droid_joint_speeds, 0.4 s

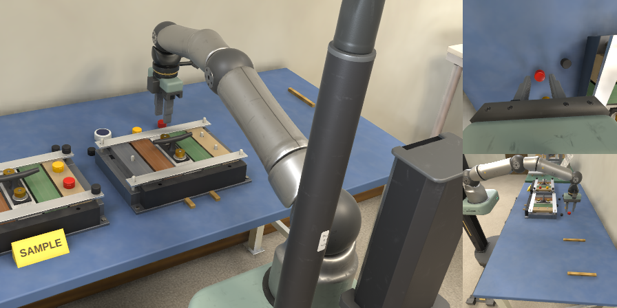R joints 5 69 -6 37 6 74 80, 760 -92 817, 0 0 -100, -100 -1 0, 38. Torso joints 452. Base. Camera -492 622 1592, 68 -52 -52, -55 -83 11

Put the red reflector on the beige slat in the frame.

[0.00, 0.05, 0.00, 0.03, 0.00, -0.08, 0.00, 0.66, 0.000, 0.000, 0.000, 0.000]
